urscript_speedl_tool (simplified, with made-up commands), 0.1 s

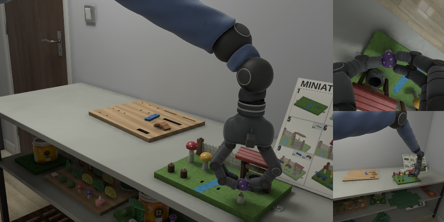R 188 413 743, -2 100 -1, -97 -1 22, 24, tips 0 -25 159, 15 22 160, -15 20 160. Base. Camera 475, 1 30 95, 100 -2 0

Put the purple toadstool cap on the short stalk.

speedl(in_tool([0.000, 0.000, 0.034, 0.00, 0.00, 0.00]), a=5)
rq_move(240)
set_thumb([0.000, 0.000, 0.000])
set_index([0.000, 0.000, 0.000])
set_middle([0.000, 0.000, 0.000])
set_base([0.000, 0.000, 0.00])
